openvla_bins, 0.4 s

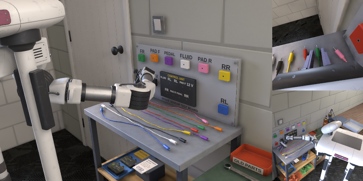R -31 32 1548, -39 50 77, 79 -26 56, 24. Camera 572, -7 -94 -34

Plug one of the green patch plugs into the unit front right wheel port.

128 129 128 128 128 128 0
